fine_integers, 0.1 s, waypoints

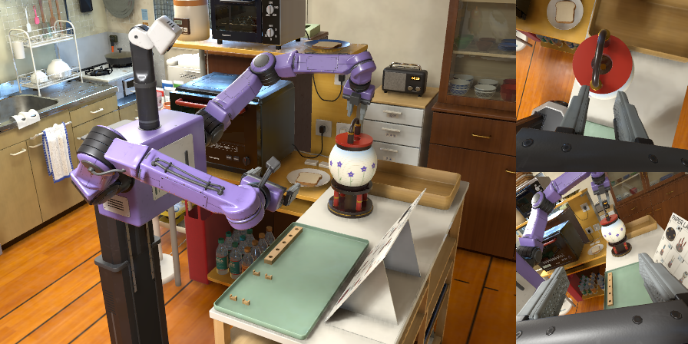R 545 -101 438, -17 97 -15, 96 13 -24, 94. L 479 565 408, -19 39 -90, 98 13 -15, 34. Base. Camera 1147 -1133 1000, -49 77 -41, 85 53 -2
54514,-10056,43751,-13173,-12268,-8346,9400,47912,56506,40845,-18215,-20159,-2321,3444,0,0,0

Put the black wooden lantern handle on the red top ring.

54528,-10051,43750,-13172,-12262,-8348,9400,49022,53932,41278,-18268,-20249,-2331,3445,6,-2,5
